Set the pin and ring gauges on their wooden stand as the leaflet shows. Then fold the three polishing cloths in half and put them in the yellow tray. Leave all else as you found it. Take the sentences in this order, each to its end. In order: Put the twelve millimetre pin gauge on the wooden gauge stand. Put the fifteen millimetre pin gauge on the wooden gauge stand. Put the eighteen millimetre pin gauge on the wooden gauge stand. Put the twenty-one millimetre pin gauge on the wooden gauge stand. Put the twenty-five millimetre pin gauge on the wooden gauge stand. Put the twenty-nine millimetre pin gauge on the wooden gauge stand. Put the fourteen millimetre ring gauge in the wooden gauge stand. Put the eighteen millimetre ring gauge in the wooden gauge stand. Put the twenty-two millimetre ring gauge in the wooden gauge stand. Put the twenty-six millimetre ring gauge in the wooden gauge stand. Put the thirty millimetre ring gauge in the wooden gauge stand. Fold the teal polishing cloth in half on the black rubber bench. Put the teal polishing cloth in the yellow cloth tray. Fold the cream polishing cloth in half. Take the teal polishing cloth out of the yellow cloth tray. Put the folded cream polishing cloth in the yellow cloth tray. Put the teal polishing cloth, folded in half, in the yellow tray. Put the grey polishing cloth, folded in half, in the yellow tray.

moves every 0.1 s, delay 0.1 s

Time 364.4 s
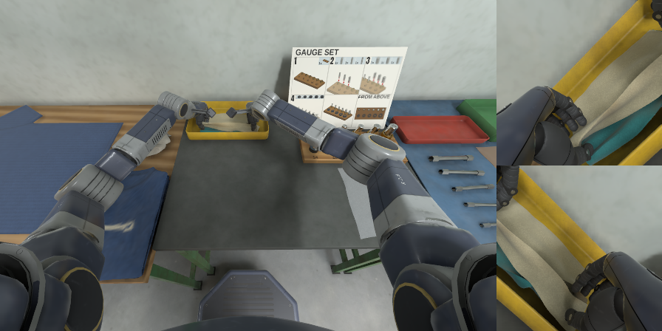C555 R506636397500599512483488598028t515525624i521568626m504569625r488565622l472571609e568583310 L456637401500599513479512403028t515474624i521432625m504431625r488436621l472431609e413594299 E500554

Ll500499500
Rr500501500 L500499497
R501497498499500500500t499501500 L500497496498500500500
R501495497497500500500 L500494494497500500500
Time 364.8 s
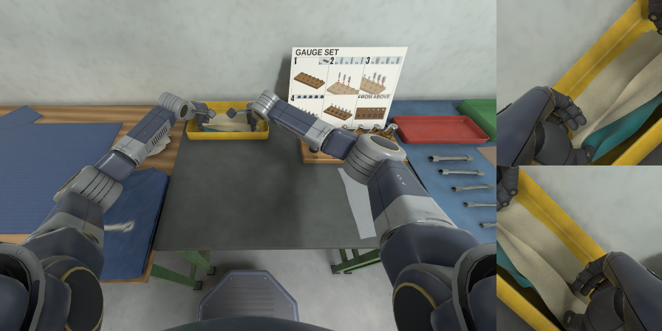C555 R506636397500599512483488598030t516524625i521569626m504569626r487569622l472571609e568583310 L456637400500599513479512403029t515475625i521432625m504431626r487431621l472429609e413595299 E500554

R501492496496500500500 L500490493496500500500
R501490495496500500500 L500487492495500500500
R501486495497500500500 L500483493
R501484495 L500482494
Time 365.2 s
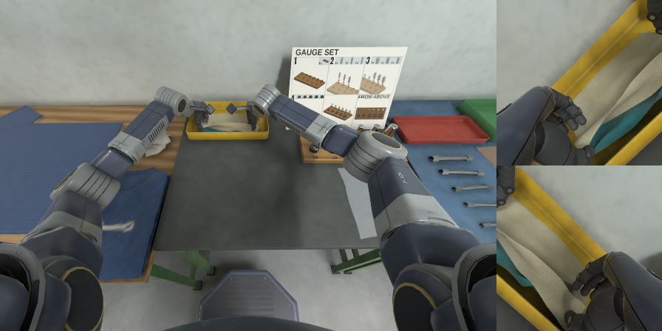C555 R506633395500600507483493598029t515525625i521569626m504569626r487569622l472571609e568581311 L456634397500600507479506402029t515475625i521432625m504431626r487431621l472429609e412593300 E500554

R501483496e502490503 L500481495499500500500
R501484497 L500483495
R501487497 L500486496
R500491497 L501490497
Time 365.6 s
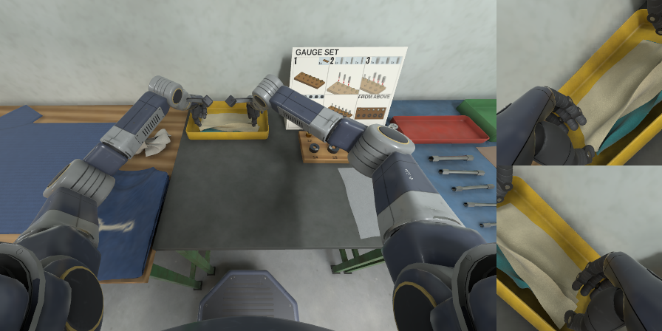C555 R506626394500600506483494598029t515525625i521569626m504569626r487569622l472571609e569578311 L455626395500600505479505402029t515475625i521432625m504431626r487431621l472429609e410590300 E500554

R501495498 L501494498
Le500496502
R500499499 L500499499
hold
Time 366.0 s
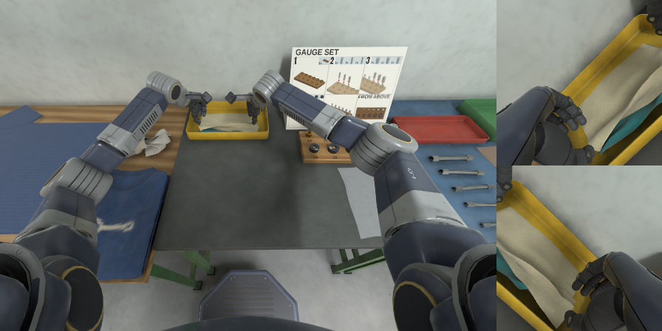C555 R506623394500600505483495598029t515525625i521569626m504569626r487569622l472571609e570577311 L456624395500600505479505402029t515475625i521432625m504431626r487431621l472429609e410589301 E500554

hold
hold
R500501500499500501500t500498500i500501500m500501500r500502500l500502500 L502501500500499499500t500501500i500498501m500499500r500498500l500498500
R499504501499501501500 L503504501
